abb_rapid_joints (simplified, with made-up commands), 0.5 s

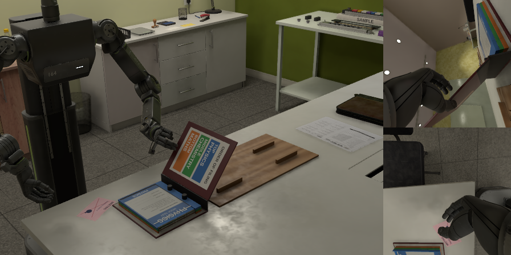R joints 29 64 -47 94 -102 49 -24, 539 -318 109, 70 61 -38, -28 -25 -93, 18, tips 12 24 105, 18 54 105, 4 55 105, -11 55 102, -23 57 92. L joints 15 31 -45 90 -96 -30 71, 591 155 133, 94 28 -19, -34 78 -52, 21, tips 12 -22 105, 20 -55 106, 5 -55 105, -8 -34 56, -18 -33 50. Torso joints 754. Base. Camera 1849 -821 920, -70 59 -41, 65 76 -3
T_ROB_R: MoveAbsJ [29.5,63.9,-47.0,93.8,-101.6,48.8,-24.4], v10, fine, tool0;
T_ROB_R: g_MoveTo 18.3;
T_ROB_R: Set_thumb [12.4,23.8,104.8];
T_ROB_R: Set_index [17.9,54.4,105.3];
T_ROB_R: Set_middle [3.6,54.8,104.8];
T_ROB_R: Set_ring [-10.7,55.3,101.8];
T_ROB_R: Set_little [-22.9,57.0,92.0];
T_ROB_L: MoveAbsJ [14.5,30.8,-44.9,89.8,-96.4,-30.4,71.4], v10, fine, tool0;
T_ROB_L: g_MoveTo 20.5;
T_ROB_L: Set_thumb [12.3,-22.1,105.3];
T_ROB_L: Set_index [19.8,-55.2,105.8];
T_ROB_L: Set_middle [5.3,-55.2,105.3];
T_ROB_L: Set_ring [-8.0,-34.0,55.8];
T_ROB_L: Set_little [-17.6,-33.3,50.0];
Set_torso [754.0];
Set_base [0.0,0.0,0.0];

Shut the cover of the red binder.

T_ROB_R: g_MoveTo 18.1;
T_ROB_R: Set_thumb [12.3,23.1,104.3];
T_ROB_R: Set_middle [3.6,54.7,104.8];
T_ROB_R: Set_little [-22.9,57.2,92.0];
T_ROB_L: MoveAbsJ [15.6,29.8,-44.0,93.7,-88.3,-17.8,40.3], v80, fine, tool0;
T_ROB_L: g_MoveTo 16.7;
T_ROB_L: Set_thumb [12.4,-26.2,103.8];
T_ROB_L: Set_index [19.8,-55.1,105.8];
T_ROB_L: Set_middle [5.3,-55.7,105.3];
T_ROB_L: Set_little [-17.5,-33.3,50.1];
